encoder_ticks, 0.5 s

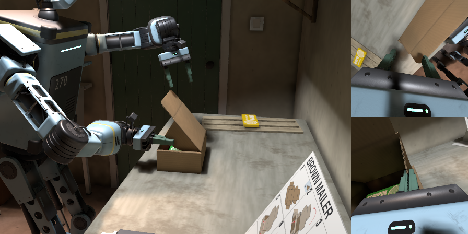R joints 66 28 -97 108 -38 -91 107, 516 -109 108, 99 -11 -5, -11 -99 -9, 2. L joints 108 28 -80 97 82 -89 3, 522 84 281, 27 -11 -96, -88 -42 -20, 69. Torso joints 491. Base. Camera 712 -1236 556, -15 94 -30, 99 16 0
2794,2366,946,3272,1621,1007,3262,2,3273,2363,1137,3149,2984,1031,2081,69,491,0,0,2048

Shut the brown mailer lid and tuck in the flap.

2795,2365,947,3273,1616,1003,3262,0,3315,2117,1090,2857,3063,942,1747,69,490,0,0,2048
